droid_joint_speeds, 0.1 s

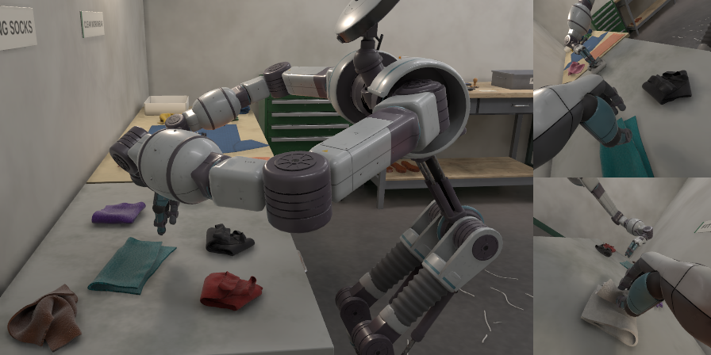R joints -63 111 70 81 163 -71 -108, 666 -391 853, -1 47 -88, 0 88 47, 6, tips 22 49 151, 29 76 155, 6 75 154. L joints 107 46 -80 96 112 -70 -59, 694 109 892, -1 0 -100, 24 97 0, 45, tips 21 -26 153, 30 -90 155, 6 -91 155. Torso joints 393. Base. Camera 586 1332 1394, -12 -95 -30, -99 12 1

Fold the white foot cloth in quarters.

[0.07, -0.01, -0.04, 0.03, -0.13, 0.05, 0.08, 1.00, -0.007, -0.052, 0.013, -0.002, 0.034, 0.011, -0.001, 0.020, 0.003, 0.00, 0.00, 0.00, 0.00, 0.00, 0.00, 0.00, 0.63, 0.000, 0.000, 0.000, 0.000, 0.000, 0.000, 0.000, 0.000, 0.000, 0.000, 0.000, 0.000, 0.00]
